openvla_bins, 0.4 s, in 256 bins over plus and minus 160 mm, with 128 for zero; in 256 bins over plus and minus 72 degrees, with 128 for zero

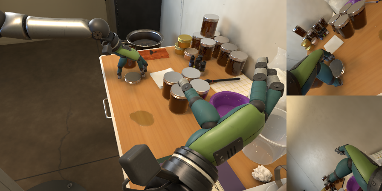R 122 -30 299, 8 -74 67, 92 -20 -34, 96, tips 15 -12 123, 21 106 124, 4 106 125, -13 107 122, -28 104 102. L -48 -87 790, 0 73 68, -98 14 -15, 83, tips 15 2 125, 21 -97 127, 4 -96 125, -12 -97 122, -27 -94 108. Camera 1181, 1 -73 -68

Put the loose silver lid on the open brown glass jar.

128 128 128 128 128 128 255 128 128 128 128 128 128 128 128 128 128 128 128 128 128 128 128 134 134 128 128 128 190 128 133 127 129 131 127 128 127 128 128 128 128 128 128 128
